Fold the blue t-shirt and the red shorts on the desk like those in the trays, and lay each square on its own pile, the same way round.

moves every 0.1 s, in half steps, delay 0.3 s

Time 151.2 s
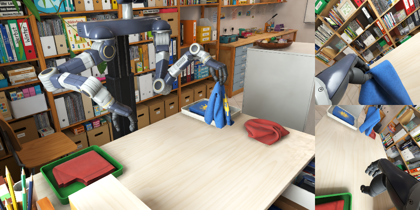C523 R459626488500600500597500523040t515519625i521575626m504574625r487575622l472577609e369577528 L580602558523594474438534570000t516460625i521447626m502452626r488453622l472451609e499617605

L498502496e525498500
L499502489497500499500e515494490
L498500483496500497500
L496500480
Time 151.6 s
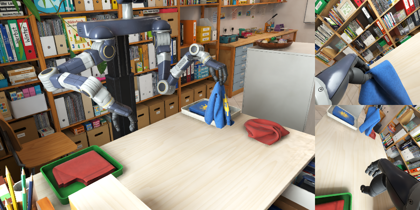C523 R459626487500600500597500523040t515519625i521575626m504574625r487575622l472577609e369577528 L580602558523594474438534570000t516460625i521447626m502452626r488453622l472451609e505621613

L496500475496500497500
L496502471495500496500
L494502467495500496500
L495502464495500496500
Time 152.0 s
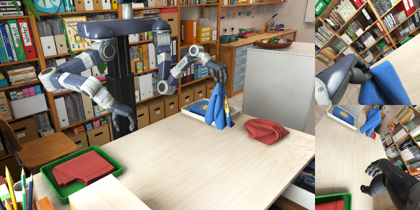C523 R458625487500600500597500523040t515519625i521575626m504574625r487575622l472577609e369577528 L579602553524593473438536570000t516460625i521447626m502452626r488453622l472451609e506621614

L494502460495500496500
L492502456493500495500
L491502453492500493500
L491504453492500493500
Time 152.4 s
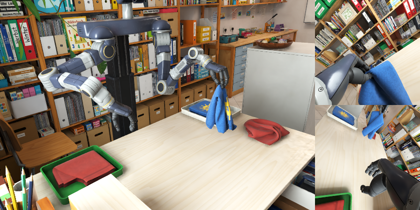C523 R459625487500600500597500523040t515519625i521575626m504574625r487575622l472577609e369577528 L579602545527592470439540569000t516460625i521447626m502452626r488453622l472451609e505621613

L492504452493500495500
L492504452492500493500
L491504453492500493500
L489506454492500493500
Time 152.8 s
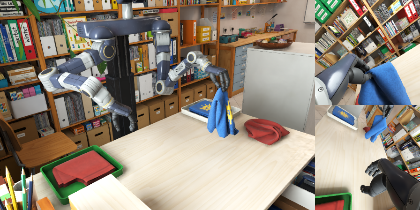C523 R458625487500600500597500523040t515519625i521575626m504574625r487575622l472577609e369577528 L577602533531589465441546566000t516460625i521447626m502452626r488453622l472451609e503621612

L491508453491500491500
L491516453491500491500
L489526449489500492500
L488534452488500490500
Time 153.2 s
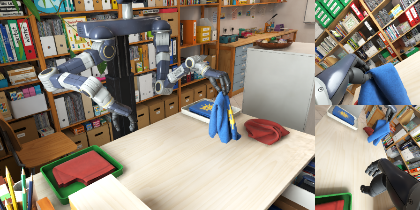C523 R459625487500600500597500523040t515519625i521575626m504574625r487575622l472577609e369577528 L576603522535585460444553564000t516460625i521447626m502452626r488453622l472451609e502620611

L489538458490500490500
L488538470492500493500
L488534486494500497500
L482530505495500496500
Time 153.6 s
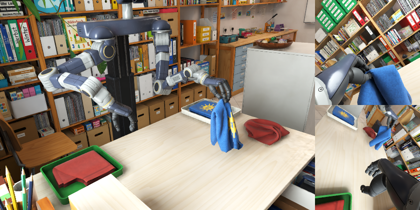C523 R459625487500600500597500523040t515519625i521575626m504574625r487575622l472577609e369577528 L574609510540579454448561559000t516460625i521447626m502452626r488453622l472451609e500620611

L475526520
L465524532497500499500
L458526541497498499500
L454528545
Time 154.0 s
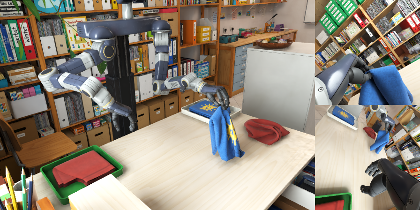C523 R459626487500600500597500523040t515519625i521575626m504574625r487575622l472577609e369577528 L571615507543576451450565557000t516460625i521447626m502452626r488453622l472451609e497621613

L451528549499500498500
L454528550
L459530547
L464532542500500500500
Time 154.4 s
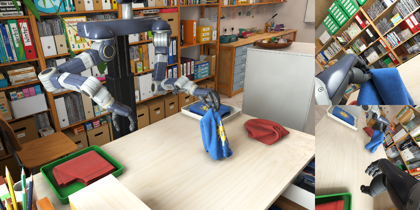C523 R458625488500600500597500523040t515519625i521575626m504574625r487575622l472577609e369577528 L563620513544575450450567556000t516460625i521447626m502452626r488453622l472451609e494625625

L465534541
L465536541
L466534539
L468536538499500498500
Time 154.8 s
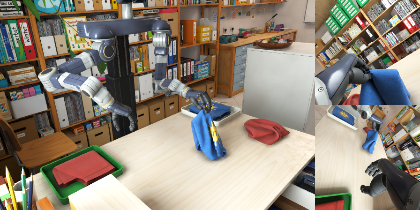C523 R459625487500600500597500523040t515519625i521575626m504574625r487575622l472577609e369577528 L554626524544574449451567555000t516460625i521446626m502452626r488453622l472451609e496628640

L468536538
L469536539
L468536538
L468536538
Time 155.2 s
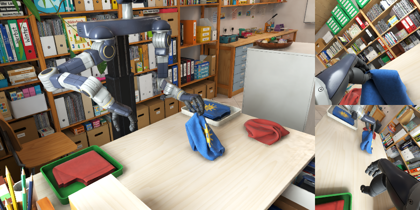C523 R459625487500600500597500523040t515519625i521575626m504574625r487575622l472577609e369577528 L547633531545573449452568555000t516460625i521446626m502452626r488453622l472451609e501628652

L468536538e515496510
L468534538499498498500
L468534538
L469536539500500500500
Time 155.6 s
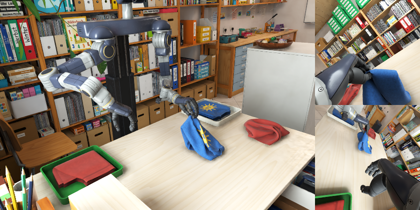C523 R459625487500600500597500523040t515519625i521575626m504574625r487575622l472577609e369577528 L540640539545573449452568555000t516460625i521446626m502452626r488453622l472451609e506626661

L468536538
L468534538
L468534538499500498500
L468534538
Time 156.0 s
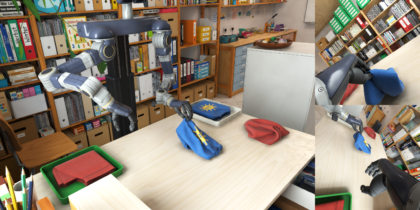C523 R459625487500600500597500523040t515519625i521575626m504574625r487575622l472577609e369577528 L534648546545573448452569554000t516460625i521446626m502452626r488453622l472451609e513624667

L468534538
L468534538
L468532538
L468532538
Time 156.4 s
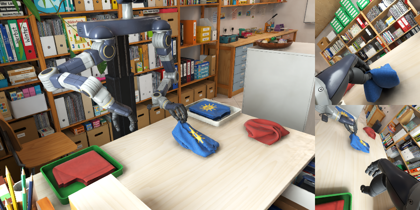C523 R459625487500600500597500523040t515519625i521575626m504574625r487575622l472577609e369577528 L527654554546572448452570554000t516460625i521446626m502452626r488453622l472451609e517622670

L468532538e504502491
L468530538e504504491
L469526535e500504491
L471524531
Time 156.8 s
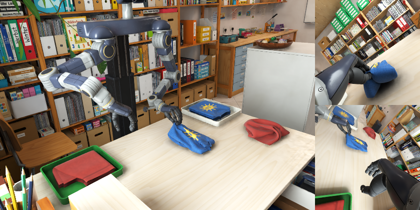C523 R459625487500600500597500523040t515519625i521575626m504574625r487575622l472577609e369577528 L521660561546572448452569554000t516460625i521446626m502452626r488453622l472451609e519621672

L473522530
L477520528
L479518525
L484512517
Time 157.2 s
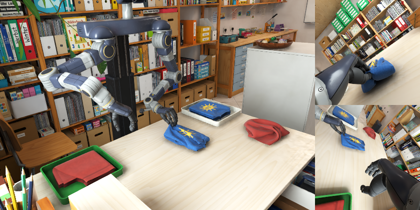C523 R459625487500600500597500523040t515519625i521575626m504574625r487575622l472577609e369577528 L514667569546572448452569554000t516460625i521446626m502452626r488453622l472451609e521621671

hold
hold
L499502503
hold
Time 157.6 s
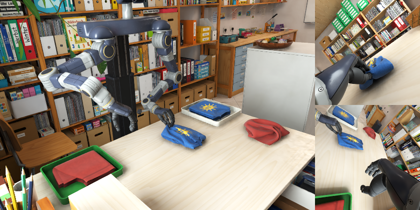C523 R458625487500600500597500523040t515519625i521575626m504574625r487575622l472577609e369577528 L510669573546572448452569554000t516460625i521446626m502452626r488453622l472451609e521621670

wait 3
L491506509
L488510516
L488510516
L490508512
L493506508
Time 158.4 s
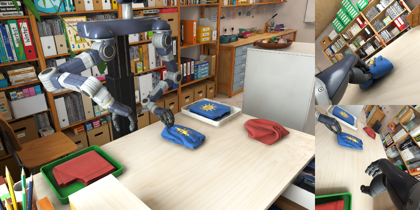C523 R459625487500600500597500523040t515519625i521575626m504574625r487575622l472577609e369577528 L510670574546572448452569554000t516460625i521446626m502452626r488453622l472451609e521621670

hold
hold
hold
hold
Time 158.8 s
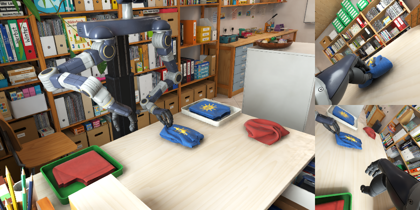C523 R459625487500600500597500523040t515519625i521575626m504574625r487575622l472577609e369577528 L508671575546572448452569554000t516460625i521446626m502452626r488453622l472451609e521621669

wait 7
Le479500516
Le464500526
Le461500525
Le464498522
Le461498521
Le459498517
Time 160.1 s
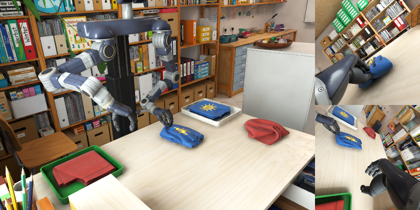C523 R459626487500600500597500523040t515519625i521575626m504574625r487575622l472577609e369577528 L508671575546572448452569554000t516460625i521446626m502452626r488453622l472451609e518621672

Le458498516
Le457498514
Le456498512
Le455498508
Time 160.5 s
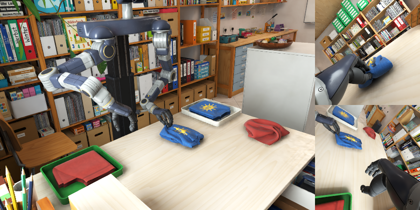C523 R459625487500600500597500523040t515519625i521575626m504574625r487575622l472577609e369577528 L508671575546572448452569554000t516460625i521446626m502452626r488453622l472451609e510620678

L499504503e452496508
Le452496503
Le453496500
Le451496497
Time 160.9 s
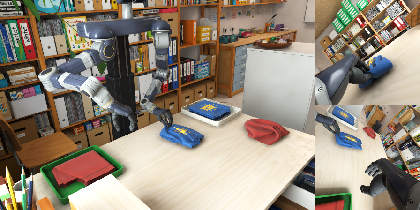C523 R458625487500600500597500523040t515519625i521575626m504574625r487575622l472577609e369577528 L508671575546572448452569554000t516460625i521446626m502452626r488453622l472451609e502618682

Le450496495
L499502503e451496492
Le450494488
Le453494484
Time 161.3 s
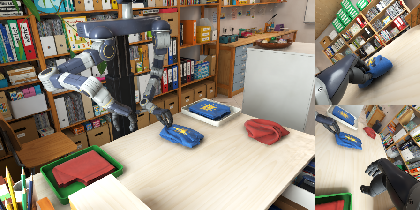C523 R458625487500600500597500523040t515519625i521575626m504574625r487575622l472577609e369577528 L508671575546572448452569554000t516460625i521446626m502452626r488453622l472451609e491616685

Le454496482
Rt500495500i500505500m500505500r500505500l500505500 Lt503472486i499515493m503507495r499497500l499496501e465500482
Lt500494496i500495500m502491500r498486501l497486502
L498502505t499520500i500480500m500475500r499474501l499474501
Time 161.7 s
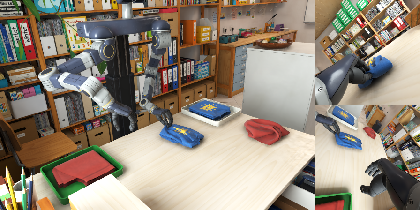C523 R458625487500600500597500523040t515519625i521575626m504574625r487575622l472577609e369577528 L508671575546572448452569554000t516460625i521446626m502452626r488453622l472451609e480613685

L498500505501500502500t498527501i499480500m500472501r500474500l501474499
R499502507 L498500505t499527501i499484499m501481499r501484499
R499502507 L498500505504500503500t500513500i500490499m501491499r501491499l502491499
R501502506 L497500506504500503500t500504499i500495499
